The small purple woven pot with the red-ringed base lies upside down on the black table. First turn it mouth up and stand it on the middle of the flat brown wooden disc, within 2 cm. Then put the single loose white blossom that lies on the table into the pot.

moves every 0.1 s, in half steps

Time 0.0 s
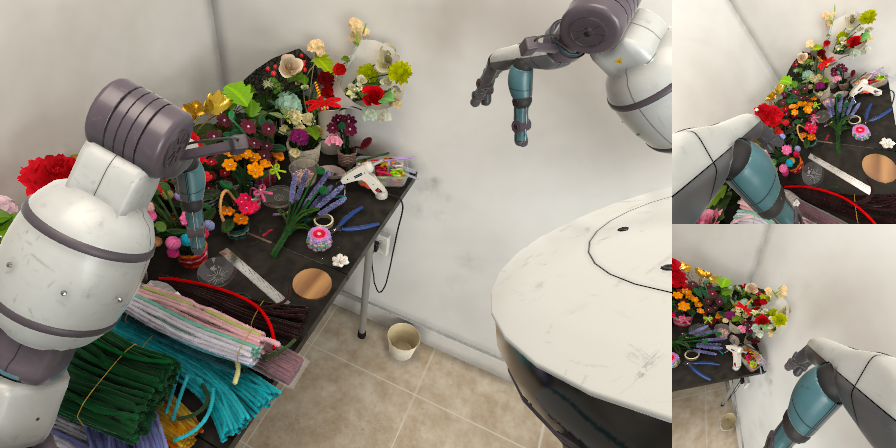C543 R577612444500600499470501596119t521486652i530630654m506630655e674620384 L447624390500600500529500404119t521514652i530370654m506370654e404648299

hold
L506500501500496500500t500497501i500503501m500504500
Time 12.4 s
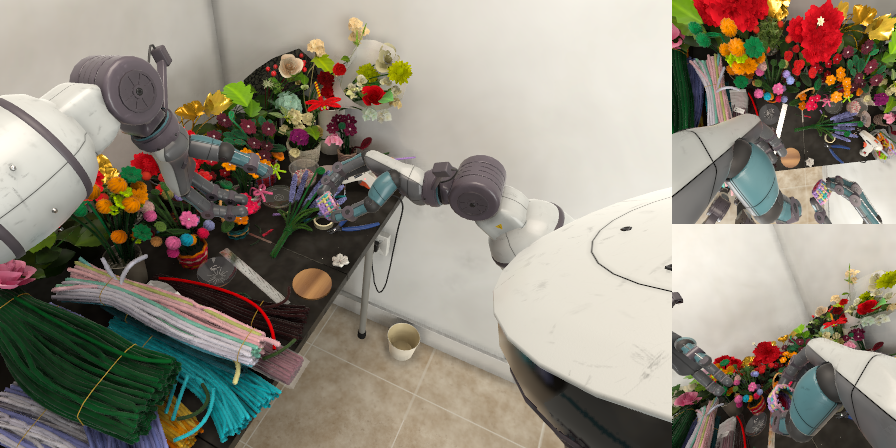C543 R501642414419554477464485592037t522528653i530585654m506586654e643682367 L465622402583553514555418486071t521488653i530397655m505397655e389590286

R477542481509502462500 L456490439499514540500
R475542481509502462500 L459490437499512540500e495474464
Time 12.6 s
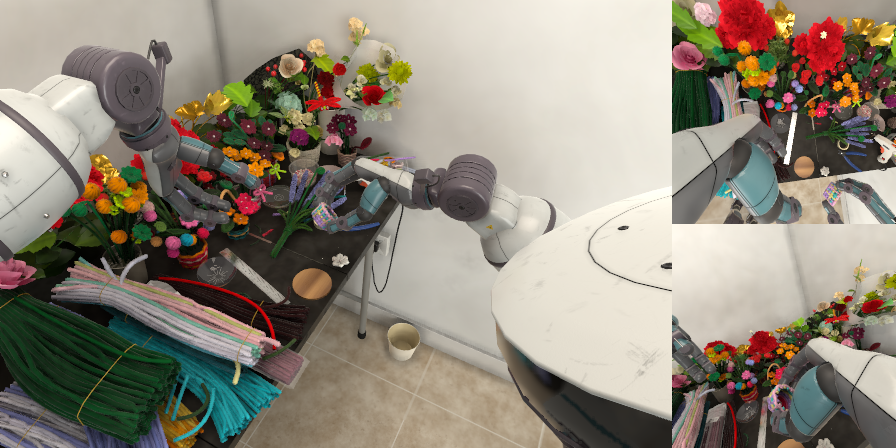C543 R499646413427565480463487592037t522528652i530585654m506586654e640679370 L460622396576564511565426484071t521488653i530397655m505397655e388589282

R478544483509502460500 L463490434499512540500
R478546483509502460500 L465490434499512540500
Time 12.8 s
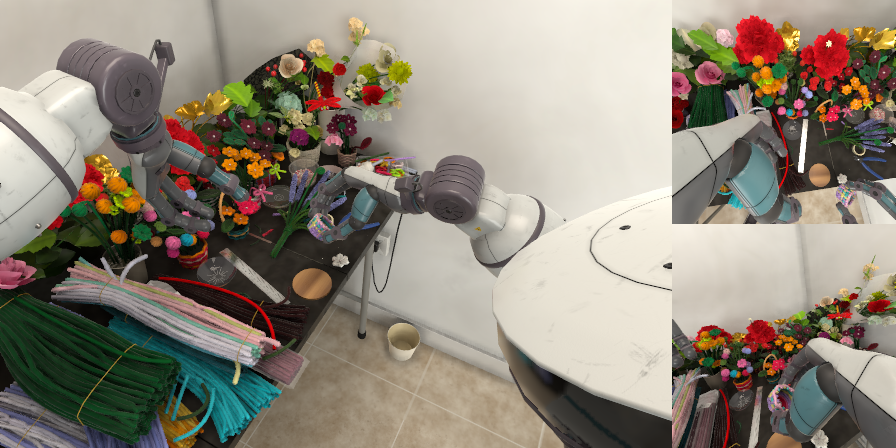C543 R497651411436574482462489592037t522528652i530585654m506586654e637677374 L456621389567574509574435481071t521488653i530397655m505397655e388586278

R478548485509502460500 L469492432499514540500
R478548485511502462500 L471492431499514540500
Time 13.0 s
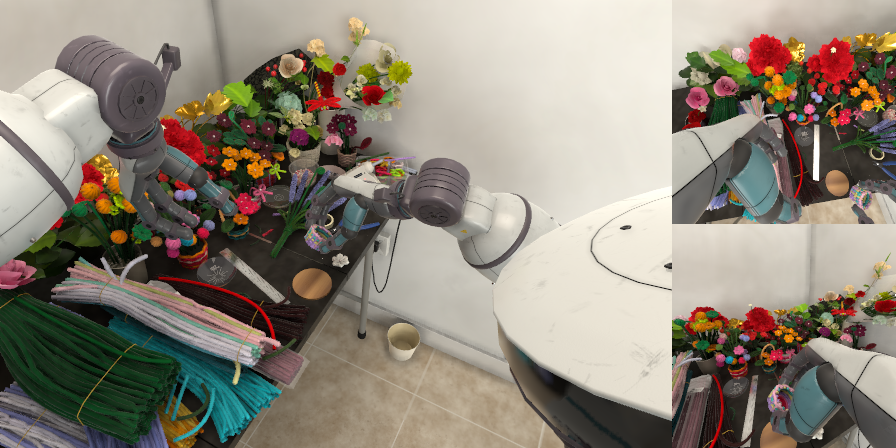C543 R495657409446583485461491592036t522529652i530585654m506586654e633674377 L452620383557582506581446478071t521488653i530397655m505397655e387585275

R480546487511502462500e446480533 L472492429497514541500
R480550487511502460500e441482530 L474492429497512541500e498488466
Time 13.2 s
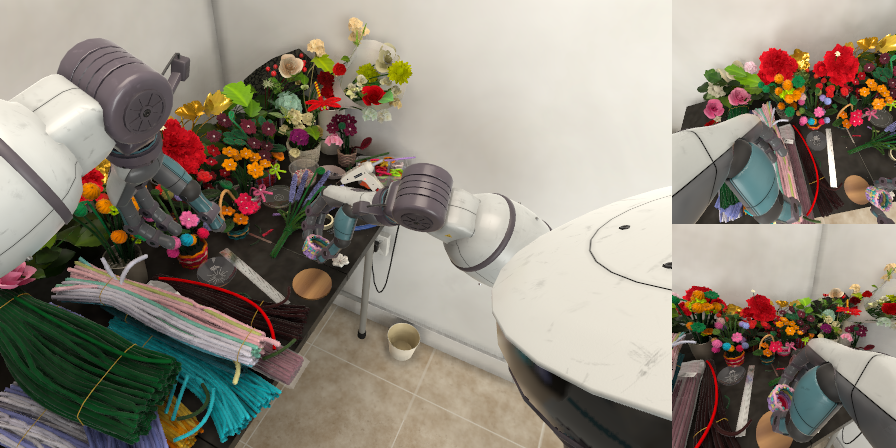C543 R494661408457589489461493592036t522529652i530585654m506586654e628672380 L448620375545589504587458474071t521488653i530397655m505397655e387584271

R483552490509504460500 L476494428499512540500e499486464
R483550492509504460500 L478492428499512540500e497492462
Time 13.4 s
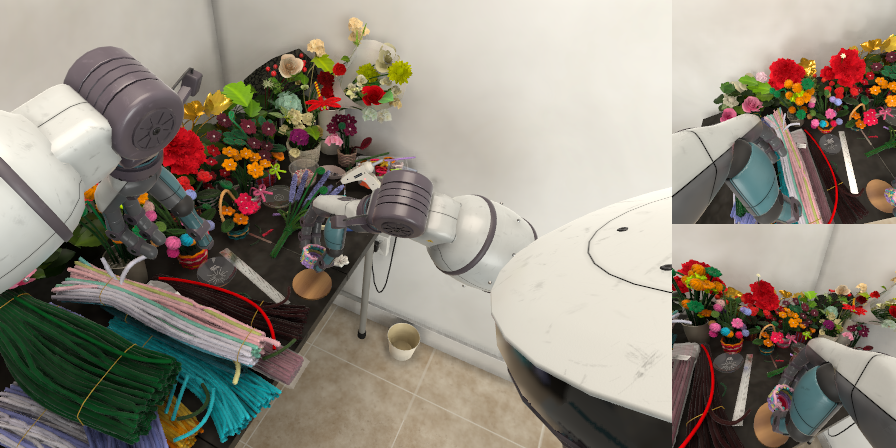C543 R493667407469595492461495592036t522529652i530585654m506586654e622670383 L445619369532595502591470470071t521488653i530397655m505397655e387583267

R487548492509502462500e450466531 L480494424497512541500e497500464
R487542494509502462500e455446540 L480492426497512541500
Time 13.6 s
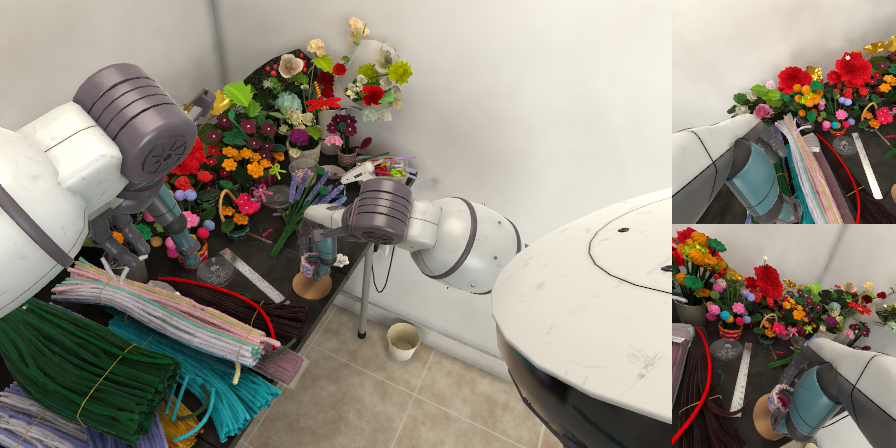C543 R492672406482598495461497592036t522529652i530585654m506586654e617668386 L442618361519598501593483467071t521488653i530397655m505397655e386583263

R492528499510502466500e463436541 L485494435499510534500
R496518499507502475500e472446534 L492496453499508524500
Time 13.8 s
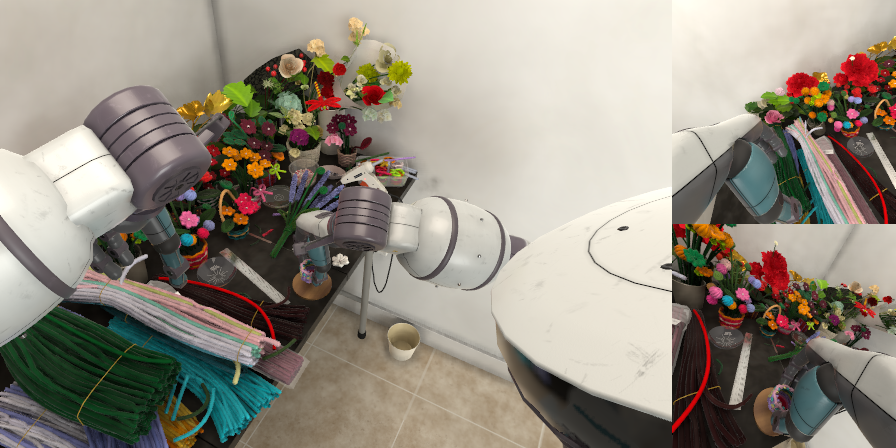C543 R491676406493600499462499592036t522529652i530585654m506586654e613661390 L440618354506600501593494463071t521488653i530397655m505397655e386583260

R500510500502500486500e485468520 L495500474498506514500
Re495486509
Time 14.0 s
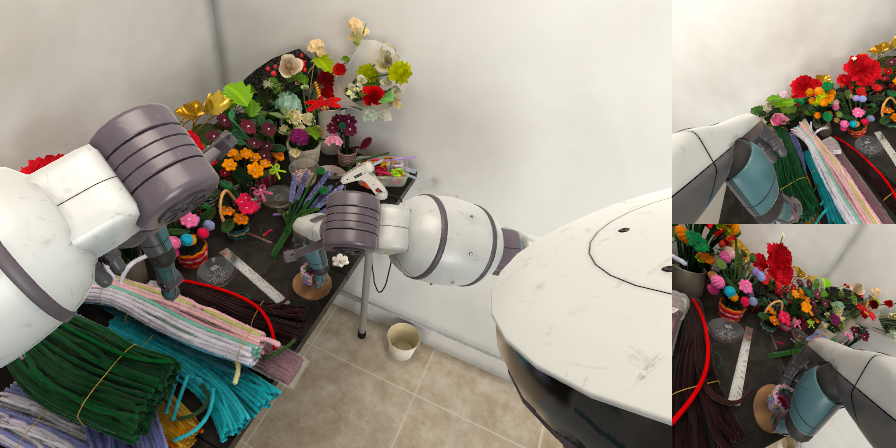C543 R491677406499600500462500593036t522529652i530585654m506586654e612658392 L439618351501600501592500462071t521488653i530397655m505397655e386584258

L500500500
hold
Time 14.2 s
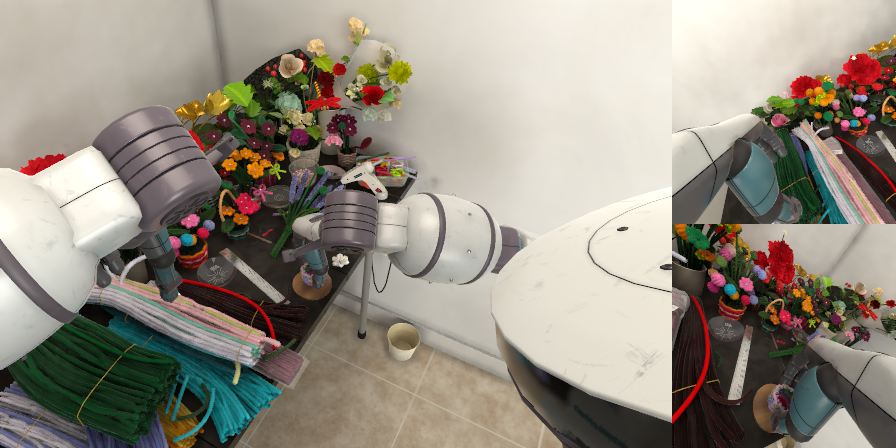C543 R491677406500600500462500592036t522529652i530585654m506586654e612657392 L439618351500600500592500461071t521488653i530397655m505397655e386584258

hold
hold
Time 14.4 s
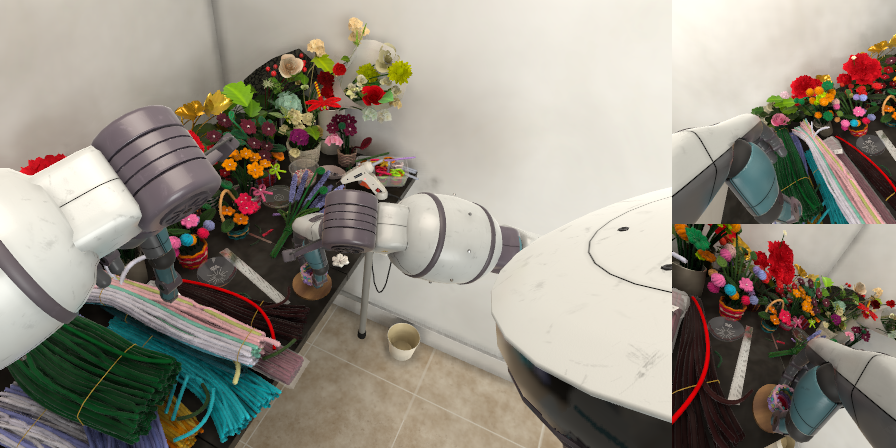C543 R491677406500600500462500592036t522529652i530585654m506586654e612657392 L439618351500600500592500461071t521488653i530397655m505397655e386584258

R500500500
hold
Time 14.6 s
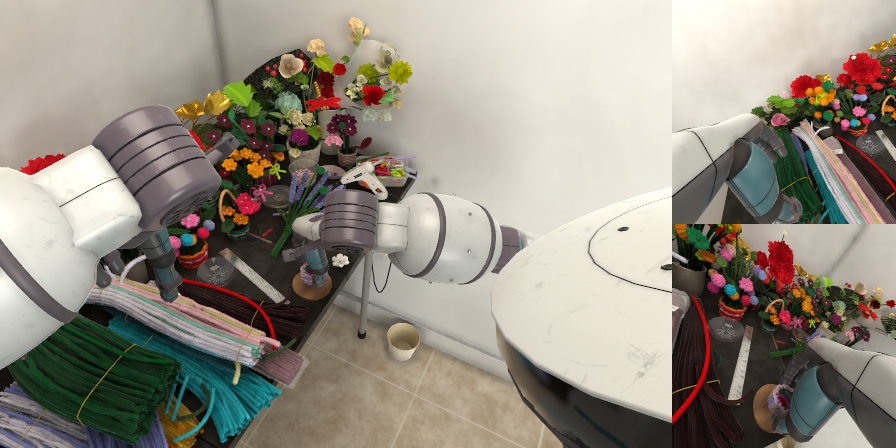C543 R491677406500600500462500592036t522529652i530585654m506586654e612657392 L439618351500600500592500461071t521488653i530397655m505397655e386584258

hold
L498500500
hold
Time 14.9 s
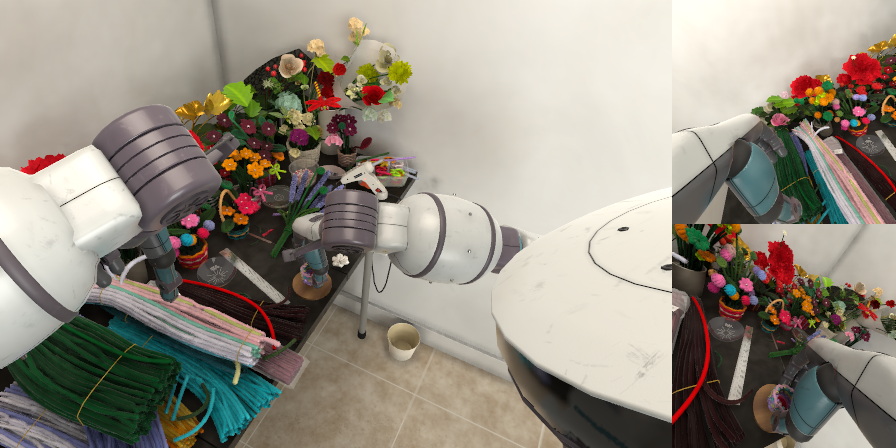C543 R491677406500600500462500592036t522529652i530585654m506586654e612657392 L439618351500600500592500461071t521488653i530397655m505397655e386584258

hold
hold
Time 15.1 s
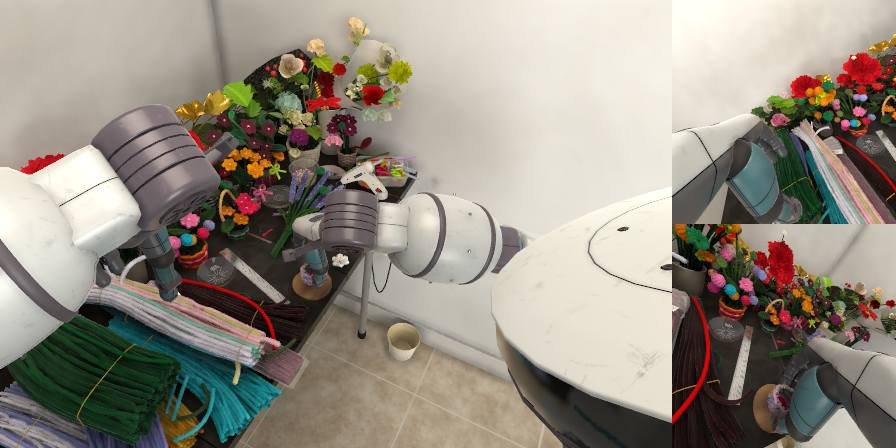C543 R491677406500600500462500592036t522529652i530585654m506586654e612657392 L439618351500600500592500461071t521488653i530397655m505397655e386584258

R496506499e501492504
R494512497e501486508
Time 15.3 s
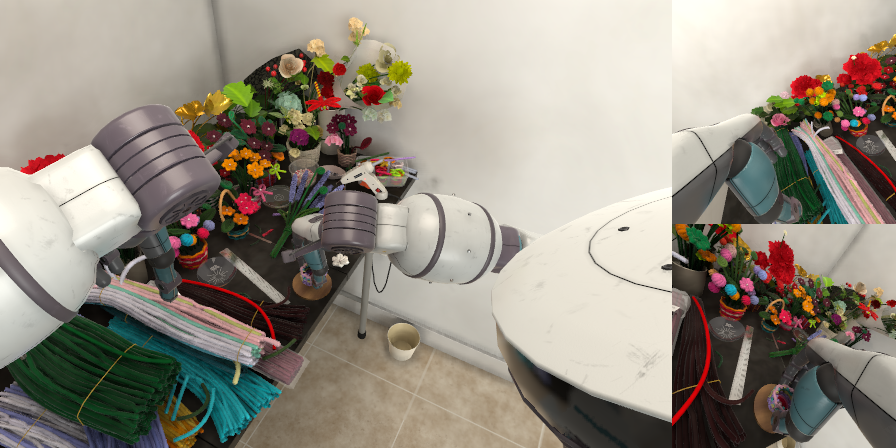C543 R491678406500600500462500592036t522529652i530585654m506586654e612657393 L439617351500600500592500461071t521488653i530397655m505397655e386584258

R494514499e501482510
R496516499t500505500i499497500m500498500e505482509
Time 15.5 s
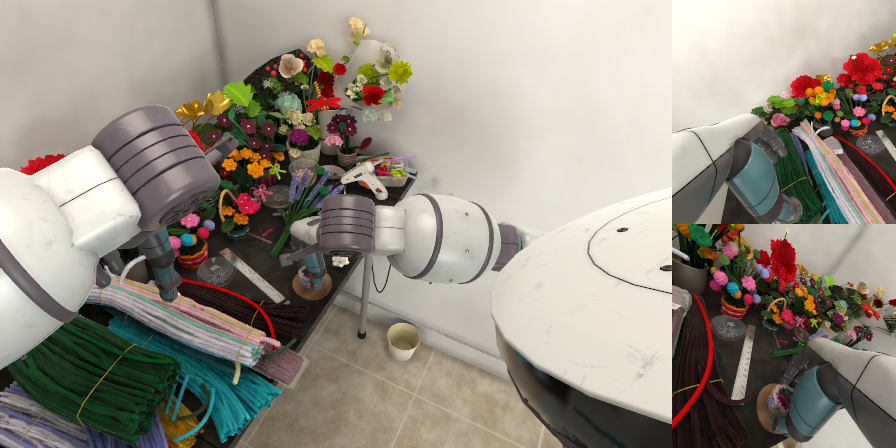C543 R490679406500600500462500592036t522529652i530585654m506586654e612655394 L439618351500600500592500461071t521488653i530397655m505397655e386584258

R498512500t500502500i500499500m500499500e505480509
R500508500t500499500i500501500m500501500e507480509
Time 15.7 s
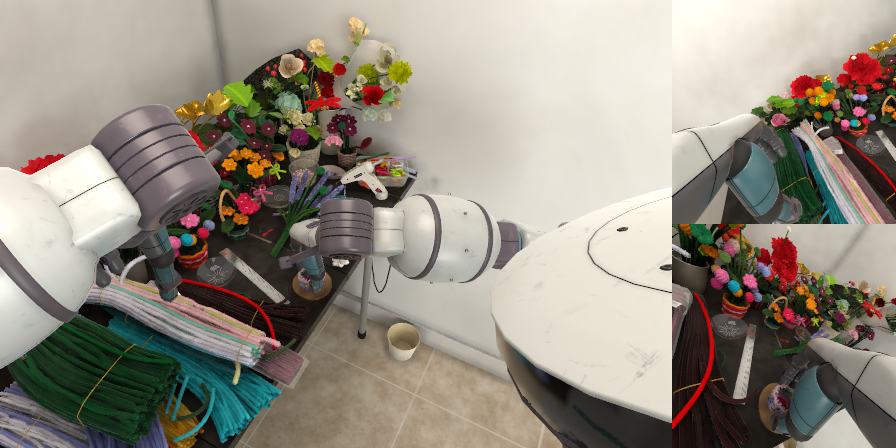C543 R490680406500600500462500592037t522528653i530585654m506586654e612653395 L439618351500600500592500461071t521488653i530397655m505397655e386584258

R502504502
Rt500499500i500501500m500501500
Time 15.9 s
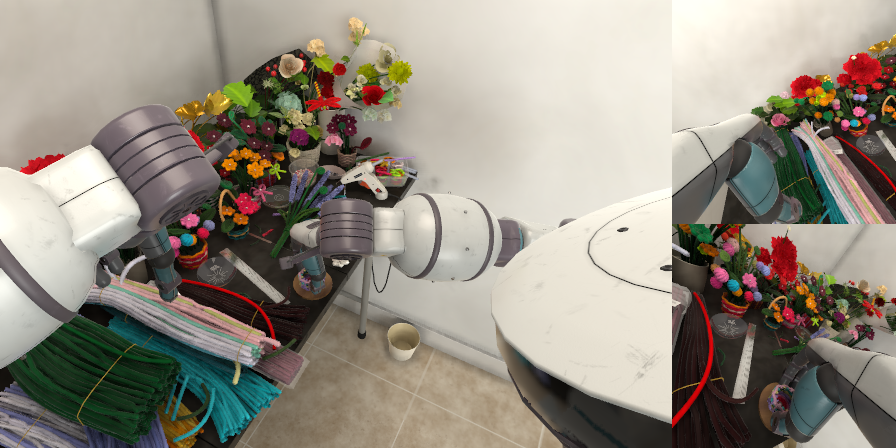C543 R490681406500600500462500592039t522527653i530586654m506587654e613652395 L439618351500600500592500461071t521488653i530397655m505397655e386584258

R500500500500500500500i500501500m500501500
Rt500497500i500503500m500503500
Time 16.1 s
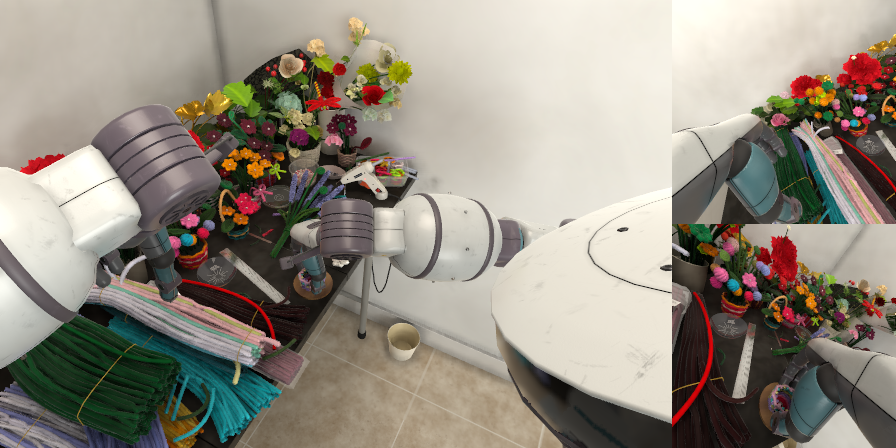C543 R490681406500600500462500592040t522526653i530587654m506588654e613652395 L439618351500600500592500461071t521488653i530397655m505397655e386584258

Rt500493500i500508500m500508500
Rt500489500i500511500m500511500
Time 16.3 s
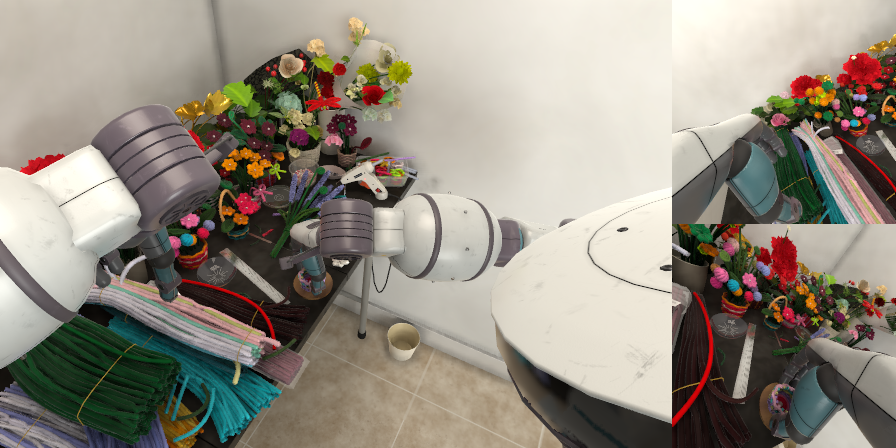C543 R490681406500600500462500592049t522522653i530592654m506593654e613652395 L439618351500600500592500461071t521488653i530397655m505397655e386584258

Ri500510500m500509500
Rt500495500
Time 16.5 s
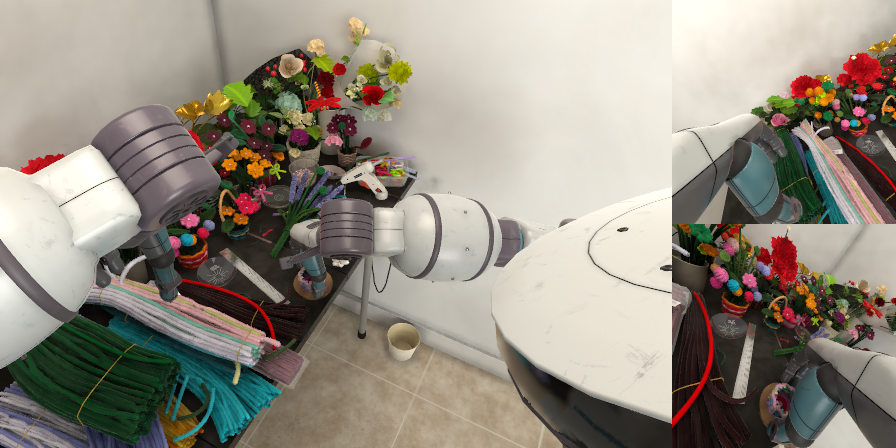C543 R490681406500600500462500592062t522516653i530599654m505599654e613652395 L439618351500600500592500461071t521488653i530397655m505397655e386584258

Rm500502500
R500490500e501484506
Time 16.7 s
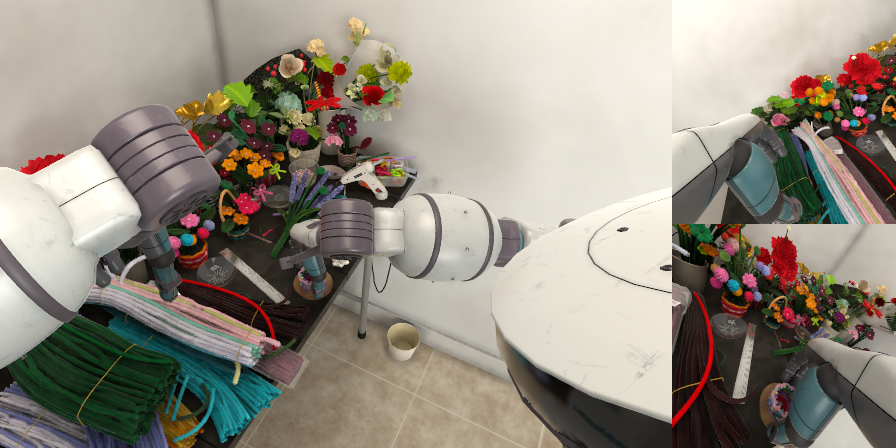C543 R490681406500600500462500592063t522515653i530600654m505600654e613652395 L439618351500600500592500461071t521488653i530397655m505397655e386584258

R502476502e504464516
R511454511e511442523
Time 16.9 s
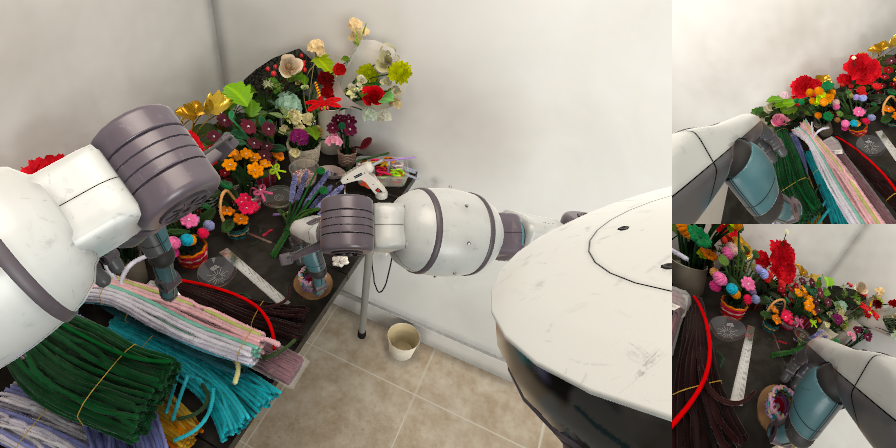C543 R491678406500600500462500592064t522515653i530600654m505600654e613648397 L439618351500600500592500461071t521488653i530397655m505397655e386584258

R522442517e521446521
R538440531
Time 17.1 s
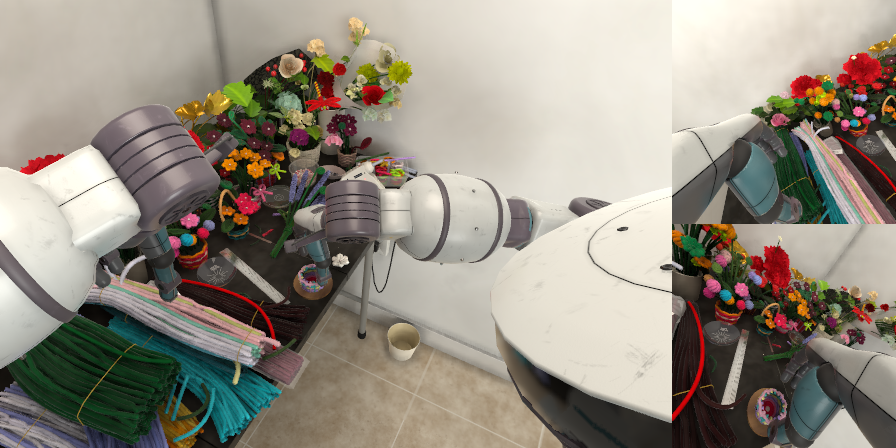C543 R493671408500600500462500592064t522515653i530600654m505600654e615643399 L439618351500600500592500461071t521488653i530397655m505397655e386584258

R550458542t500503500i500499500m500499500
R559480551t500506500i500495500m500495500
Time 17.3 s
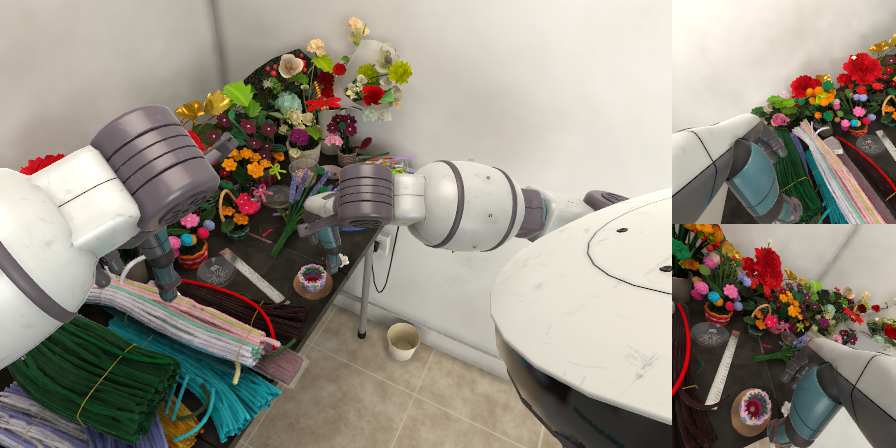C543 R498668413500600500462500592062t522517653i530599654m505599654e620640400 L439618351500600500592500461071t521488653i530397655m505397655e386584258

R559498551
R545512536t500505500i500495500m500495500
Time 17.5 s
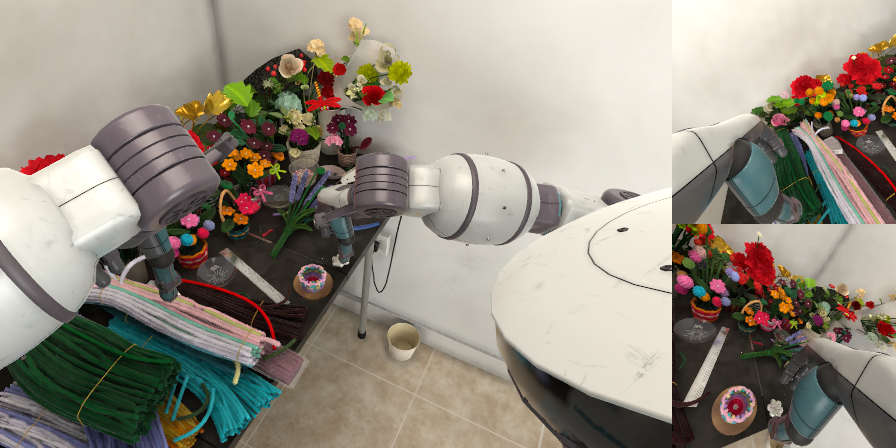C543 R504668418500600500462500592054t522520653i530595654m506595654e626638399 L439618351500600500592500461071t521488653i530397655m505397655e386584258

R525516521t500502500i500499500m501500500
Rt500505500i500497500m500499500
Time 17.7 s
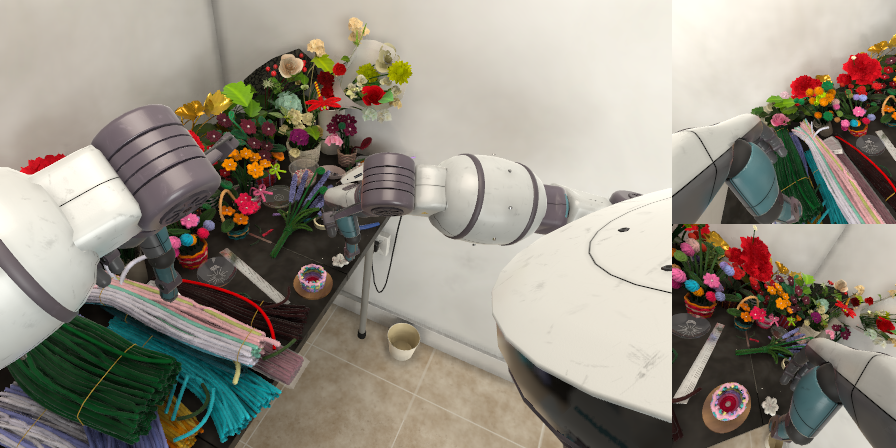C543 R506670419500600500462500592052t522522653i530594654m506595654e630638398 L439618351500600500592500461071t521488653i530397655m505397655e386584258

R503504504t500501500i500499500m500499500
Rt500501500
Rt500504500i500497500m500497500
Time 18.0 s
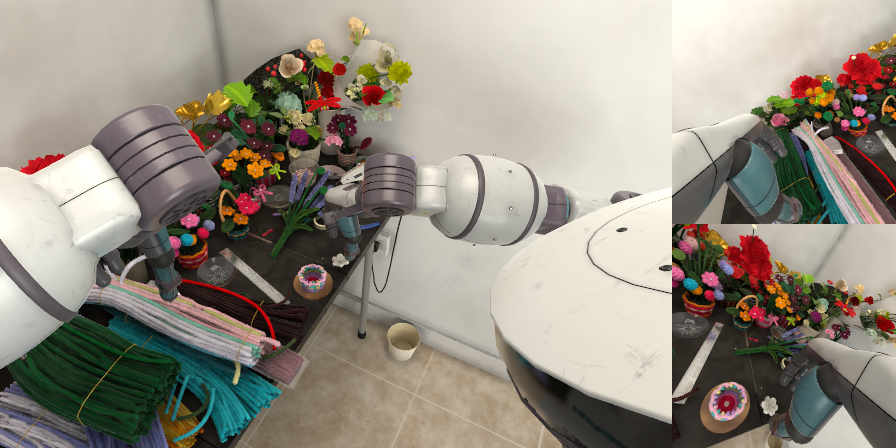C543 R506670419500600500462500592049t522524653i530593654m506594654e630639398 L439618351500600500592500461071t521488653i530397655m505397655e386584258

Rt500499500i500500501m500499500
R500506502i500501500
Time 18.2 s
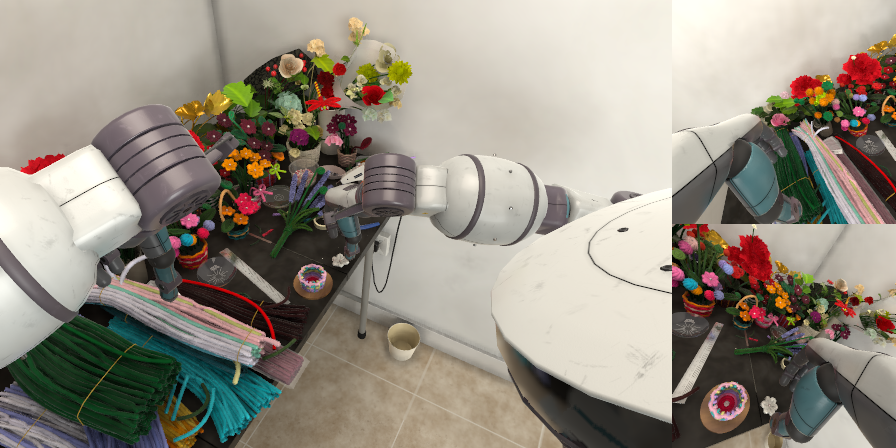C543 R506670419500600500462500592047t522525653i530592655m506592654e630639398 L439618351500600500592500461071t521488653i530397655m505397655e386584258

R501516504m500501500
R501530508
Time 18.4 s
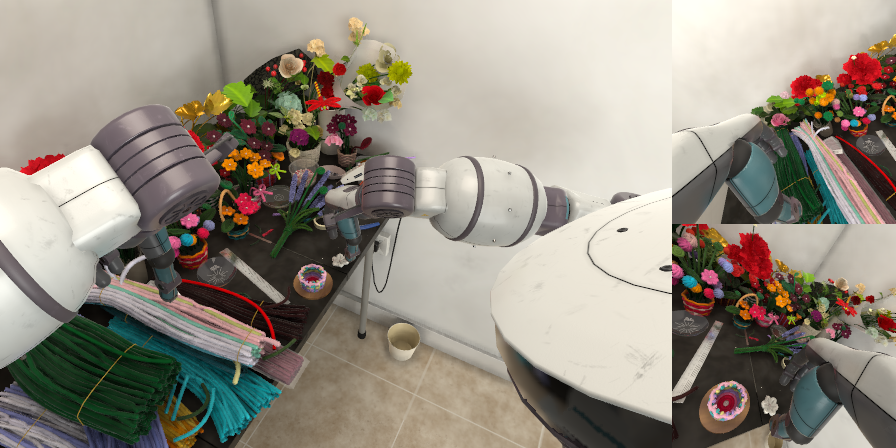C543 R506672420500600500462500592049t522523653i530593654m506593654e631639398 L439618351500600500592500461071t521488653i530397655m505397655e386584258

R501542508
R501550508502500500500
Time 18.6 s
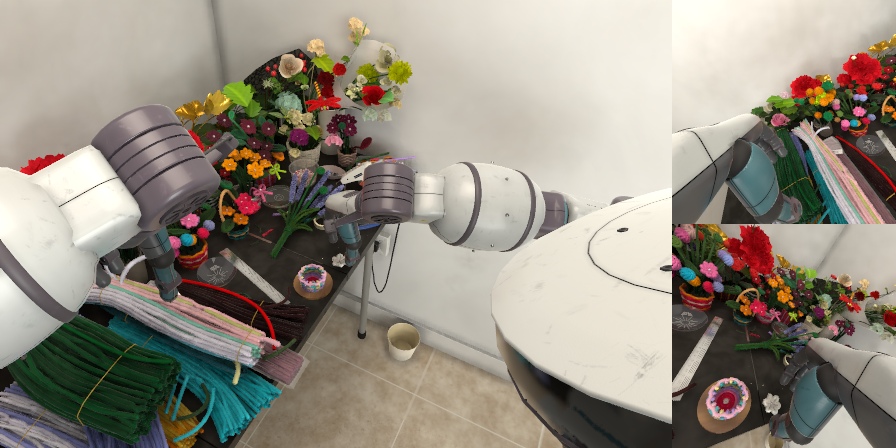C543 R507676421500600500462500592050t522523653i530593654m506593654e631641397 L439618351500600500592500461071t521488653i530397655m505397655e386584258

R501548506
R500538502t500503500i500497500m500497500
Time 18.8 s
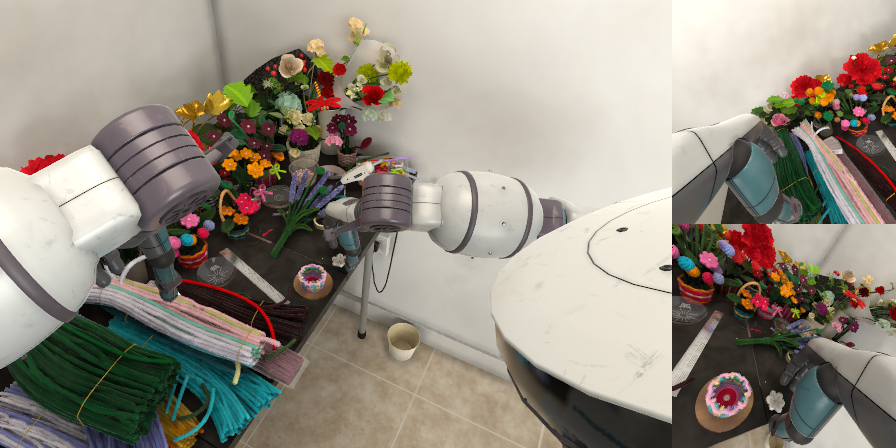C543 R507681421500600501462500592050t522523653i530593654m506593654e632643396 L439618351500600500592500461071t521488653i530397655m505397655e386584258

R500524500t500507500i500494500m500494500
R502514500t500510500i500491500m500491500
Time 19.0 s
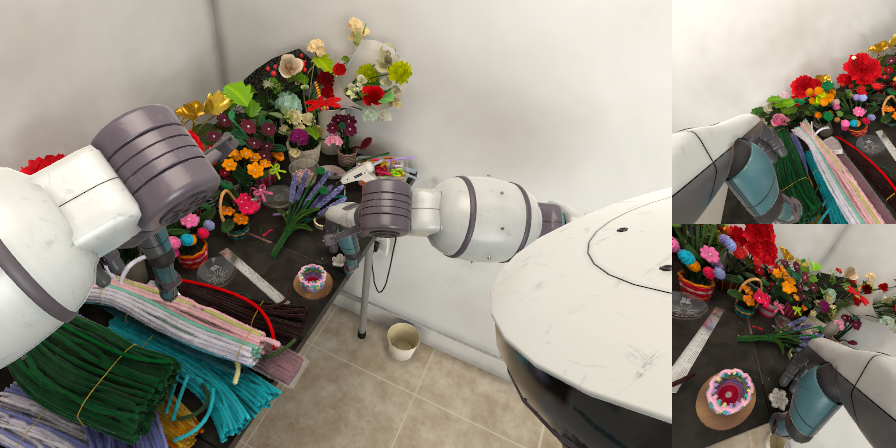C543 R507683421500600501462500592041t522527653i530589654m506589654e632644396 L439618351500600500592500461071t521488653i530397655m505397655e386584258

Rt499500500i500501500m500501500
Rt500503500i500499500m500499500
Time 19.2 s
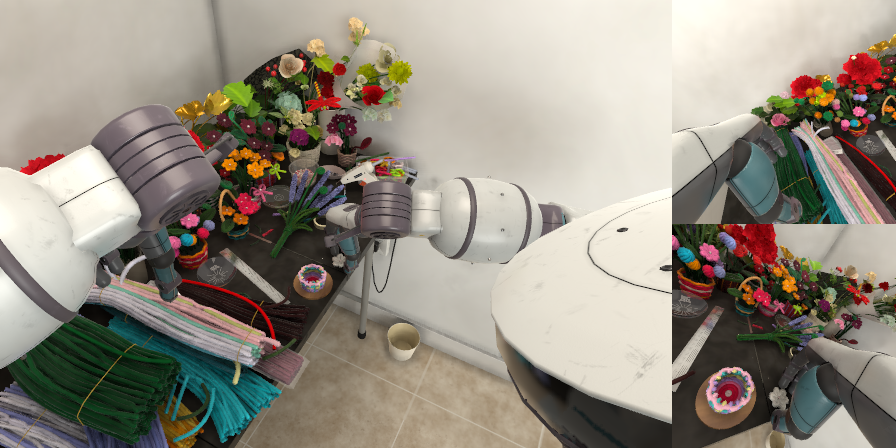C543 R507684421500600501462500592039t521529653i530588654m506588654e632644395 L439618351500600500592500461071t521488653i530397655m505397655e386584258

Rt500499500m500499500
Rt500503500i500496500m500495500
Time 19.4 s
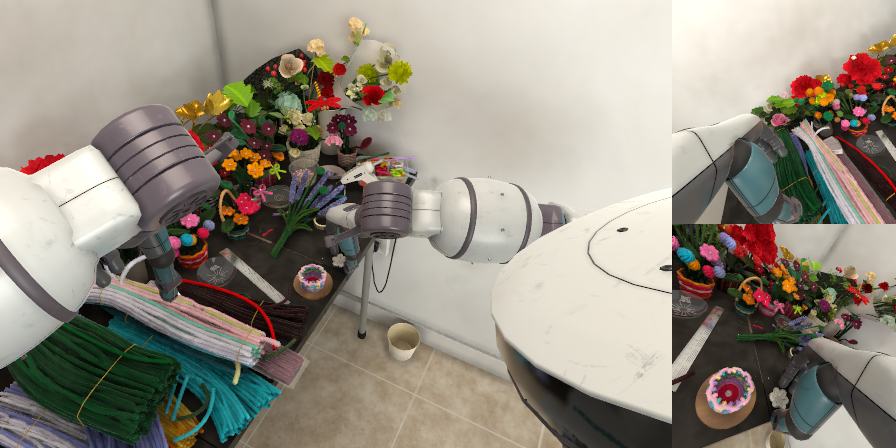C543 R507683421500600501462499592036t522530653i530587654m506586654e632644395 L439618351500600500592500461071t521488653i530397655m505397655e386584258

Rt500504500i500496500m500496500
Ri500496500m500496500
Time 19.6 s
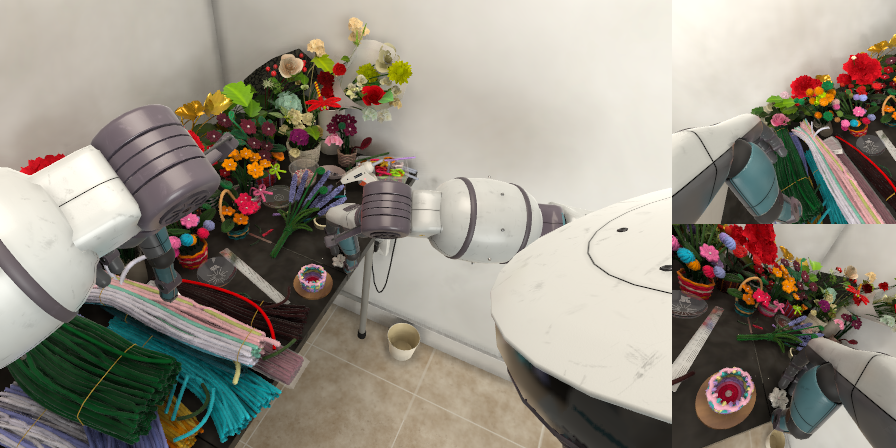C543 R507683421500600501462499592032t522532653i530585654m506584654e632644395 L439618351500600500592500461071t521488653i530397655m505397655e386584258

Rt500499500i500501500m500500501
Rt500502500i500499500m500500499
R498498500t500506499i500496499m500499499
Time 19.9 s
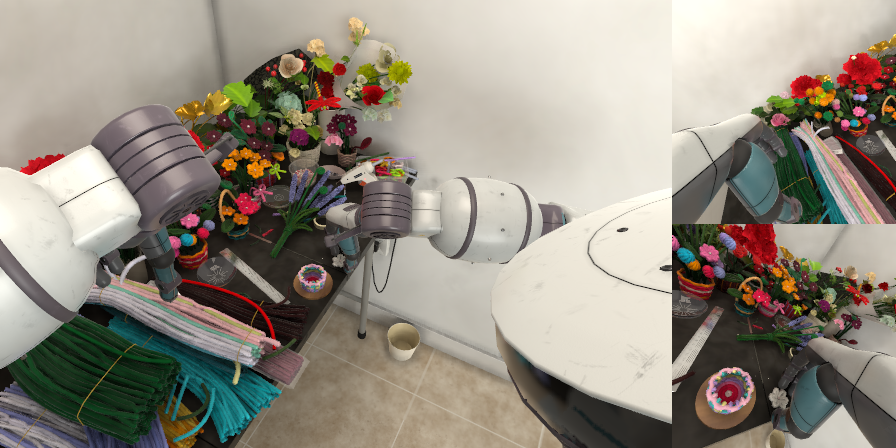C543 R507683421500600501462499592032t521531653i530585654m506583655e632644395 L439618351500600500592500461071t521488653i530397655m505397655e386584258

R498488500t501509498i500494499m500497499
R497472496i500494499
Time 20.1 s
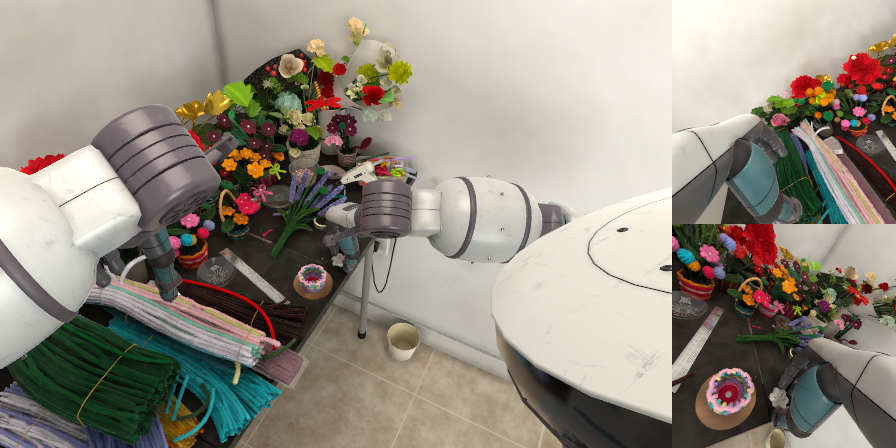C543 R507683421500600501462499592029t521534653i530584654m506582654e632644396 L439618351500600500592500461071t521488653i530397655m505397655e386584258

R488448485i500494499m500498500
R476432473i499493499e464480515
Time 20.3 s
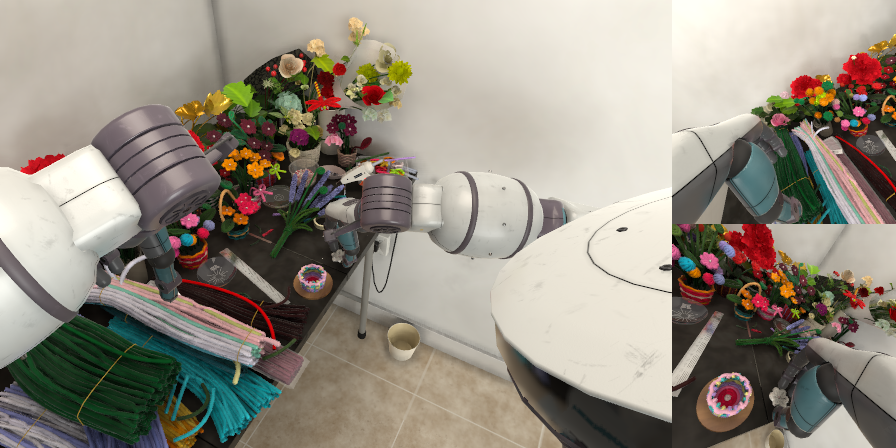C543 R506678421500600501462499593026t521535652i530584654m506580653e631642397 L439618351500600500592500461071t521488653i530397655m505397655e386584258

R458436457t501506499m500499500
R448458446
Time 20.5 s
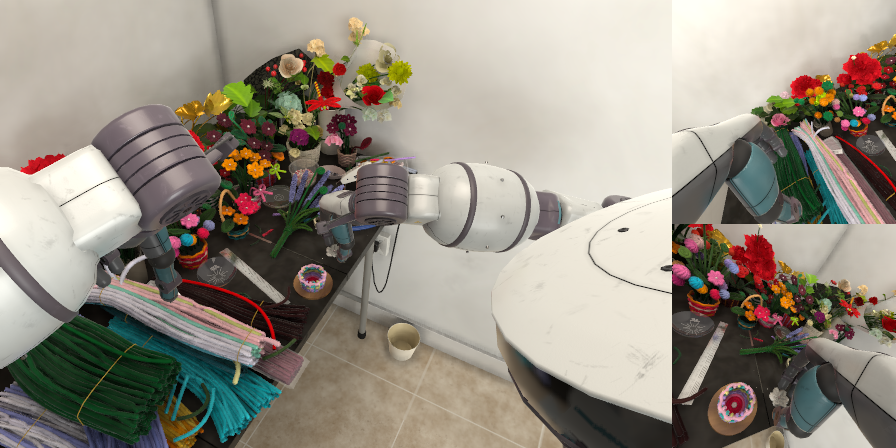C543 R502671417500600501462499593026t521535652i530583655m506580653e626640398 L439617351500600500592500461071t521488653i530397655m505397655e386584258

R446486443
R453506452
